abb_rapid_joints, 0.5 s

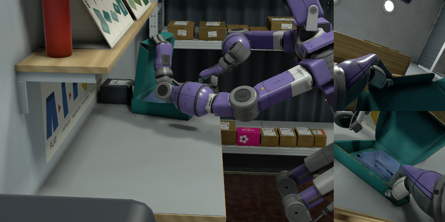R joints 119 37 -88 130 -138 101 -81, 494 -75 37, 10 -2 -99, 98 -19 11, 0, tips 15 40 123, 21 52 125, 3 51 126, -13 50 121. L joints 99 19 -57 55 28 60 35, 686 8 269, 48 -83 28, 28 -15 -95, 0, tips 14 -40 124, 21 -52 126, 5 -52 125, -13 -52 122. Torso joints 276. Base. Camera 514 1906 655, 6 -94 -33, -100 -7 1
T_ROB_R: MoveAbsJ [118.9,36.7,-88.1,130.1,-137.9,101.0,-80.5], vmax, fine, tool0;
T_ROB_R: g_MoveTo 0.0;
T_ROB_R: Set_thumb [14.9,40.4,123.2];
T_ROB_R: Set_index [20.6,52.4,124.5];
T_ROB_R: Set_middle [2.8,51.0,125.5];
T_ROB_R: Set_ring [-12.9,49.7,121.1];
T_ROB_L: MoveAbsJ [98.6,19.4,-57.1,55.2,28.1,60.3,35.0], vmax, fine, tool0;
T_ROB_L: g_MoveTo 0.0;
T_ROB_L: Set_thumb [14.3,-40.3,124.1];
T_ROB_L: Set_index [20.8,-52.0,126.0];
T_ROB_L: Set_middle [4.9,-52.3,125.1];
T_ROB_L: Set_ring [-12.8,-51.9,122.3];
Set_torso [276.5];
Set_base [0.0,0.0,0.0];

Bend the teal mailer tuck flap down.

T_ROB_R: MoveAbsJ [118.4,36.7,-88.7,129.8,-138.3,100.8,-80.3], vmax, fine, tool0;
T_ROB_R: Set_thumb [18.5,75.2,103.3];
T_ROB_R: Set_index [19.4,34.2,115.4];
T_ROB_R: Set_middle [4.8,39.8,119.9];
T_ROB_R: Set_ring [-10.8,40.4,115.8];
T_ROB_L: MoveAbsJ [96.0,26.8,-56.1,71.2,31.8,43.4,35.9], vmax, fine, tool0;
T_ROB_L: Set_thumb [14.2,-43.0,123.1];
T_ROB_L: Set_index [20.8,-49.4,124.9];
T_ROB_L: Set_middle [4.8,-51.7,124.5];
T_ROB_L: Set_ring [-12.8,-51.2,121.7];
Set_base [0.2,0.0,0.0];
